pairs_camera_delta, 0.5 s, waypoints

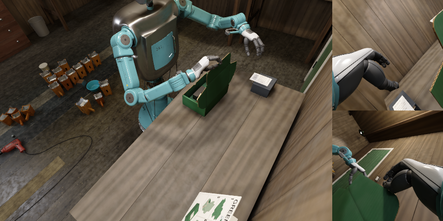R 252 -227 992, 89 -5 46, 30 -70 -65, 5, tips 15 45 121, 21 65 125, 4 64 126. L 491 -320 1122, 26 92 30, -35 -20 91, 63, tips 15 -8 124, 21 -86 126, 4 -87 126. Base. Camera 1804, -9 -61 -79

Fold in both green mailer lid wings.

R: position x=+0 y=+29 z=+49 rotation rx=+0.4 ry=-0.1 rz=-0.3 grip=+29 thumb thumb_x=+0 thumb_y=-30 thumb_z=+5 index index_x=+0 index_y=+1 index_z=+0 middle middle_x=+0 middle_y=+0 middle_z=+0 | L: position x=+1 y=+2 z=+0 rotation rx=+0.1 ry=-0.1 rz=+0.0 grip=-1 thumb thumb_x=+0 thumb_y=+0 thumb_z=+0 index index_x=+0 index_y=+0 index_z=+0 middle middle_x=+0 middle_y=-1 middle_z=+0 | base forward=+0 left=+0 turn_left=+0.0
